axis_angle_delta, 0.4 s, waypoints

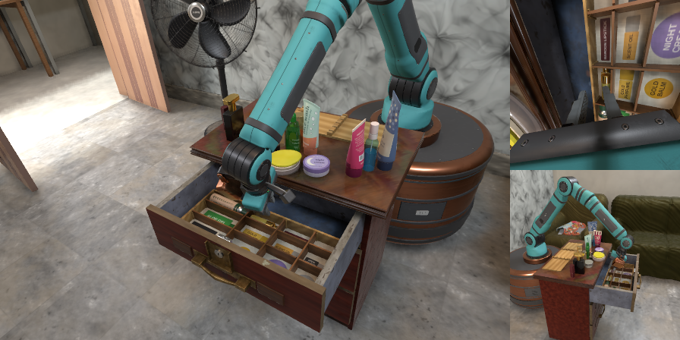R 814 44 555, -36 -19 -91, 82 41 -40, 28. Camera 1217 555 1152, -47 -65 -59, -77 63 -8

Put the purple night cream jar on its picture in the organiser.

position: -1.6 2.3 11.0; rotation: -0.05 -0.97 -0.22 5.2; gripper: 4.5
